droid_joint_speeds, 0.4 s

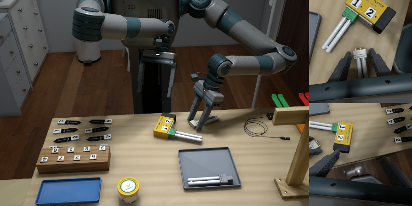R joints 102 -7 -103 131 -104 100 154, 405 48 109, 49 -15 -86, -28 -96 1, 118. L joints 45 55 -52 130 -110 83 2, 492 214 17, 17 -32 -93, -88 -47 0, 53. Torso joints 626. Camera 1446 115 837, -80 -5 -60, -4 100 -3

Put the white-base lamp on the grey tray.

[0.00, 0.00, 0.00, 0.00, 0.00, 0.00, 0.00, 0.08, 0.00, 0.00, 0.00, -0.01, 0.01, 0.00, -0.01, 0.76, 0.000]
